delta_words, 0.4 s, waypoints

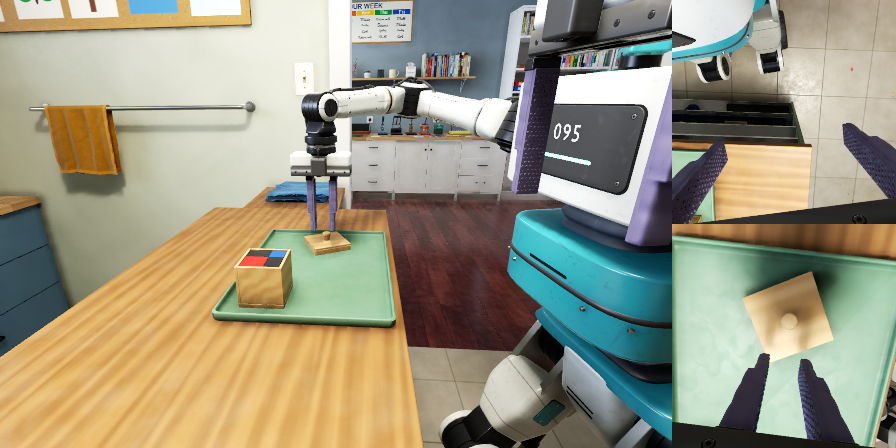R -33 272 770, 0 100 0, 99 0 -13, 32. L 203 82 291, 0 100 0, 10 0 -100, 128. Base. Camera 350, 0 33 94, 100 1 0

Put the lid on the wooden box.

R right 6 down 17 away 46 cw 1 L right 0 tipaway 0 B500500500
